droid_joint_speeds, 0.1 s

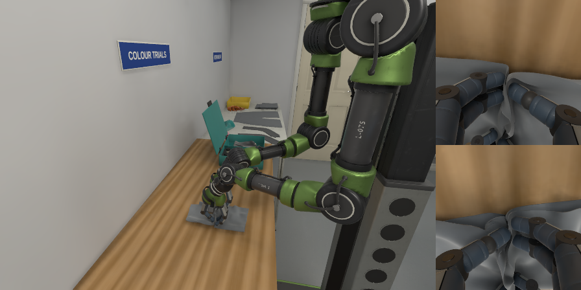R joints -30 -8 94 -21 -51 -140, 435 -49 878, 0 6 -100, -100 1 0, 0, tips 0 -7 142, 12 11 145, -12 11 145. L joints -30 -7 92 -21 -51 -142, 440 44 877, -1 -5 -100, 100 -1 -1, 1, tips 0 7 141, 12 -12 144, -12 -10 144. Torso joints 799. Base. Camera 283 736 1494, 19 -90 -38, -98 -20 0

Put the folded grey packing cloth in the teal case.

[0.01, -0.04, 0.23, 0.06, -0.17, -0.10, 1.00, 0.000, 0.000, 0.000, 0.000, 0.000, 0.000, 0.000, -0.012, -0.003, -0.01, -0.04, 0.22, 0.04, -0.18, -0.07, 1.00, 0.000, 0.000, 0.000, 0.000, 0.000, 0.000, 0.000, 0.010, 0.002, 0.001, 0.000, 0.000, 0.00]
